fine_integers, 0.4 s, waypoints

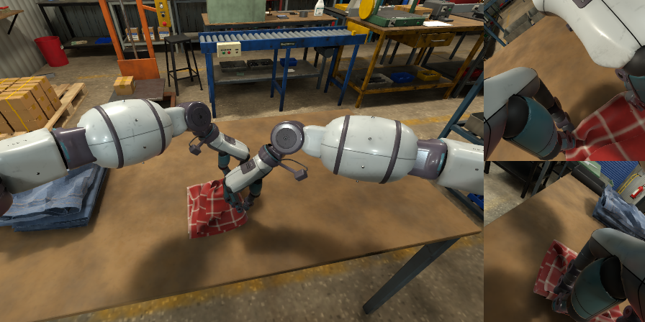R 638 -99 48, 1 6 -100, 1 100 6, 0, tips 23 44 154, 30 62 155, 10 61 154. L 765 -100 47, 0 4 -100, 0 100 4, 0, tips 23 -47 154, 29 -67 156, 4 -59 154. Base. Head -12 41. Camera 219 -17 598, 74 -15 -66, -20 -98 0
63838,-9949,4848,89,31354,902,0,2330,4361,15435,2984,6170,15464,991,6074,15445,76468,-10025,4662,62,31403,641,0,2300,-4673,15372,2943,-6652,15599,357,-5938,15377,0,0,0,-2018,7207

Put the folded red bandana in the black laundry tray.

63776,-9804,5872,90,31375,775,0,2603,8497,13557,2806,3605,14206,726,4878,14783,76539,-9857,5820,201,31420,510,0,2678,-8585,13567,2850,-3695,14231,702,-4987,14771,5,9,-1,-2015,7207
